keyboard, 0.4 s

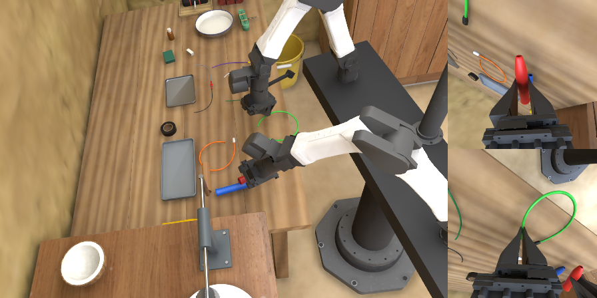R 2 1051 868, -11 99 -10, 53 -3 -85, 3. L -41 1031 622, -51 83 23, 38 45 -81, 21. Camera 1088, -12 81 57, 99 14 0

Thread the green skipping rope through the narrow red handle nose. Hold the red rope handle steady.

R> d12 r3 s6 k1 e7 x3 L> a6 w42 i13 q7 j7 x10
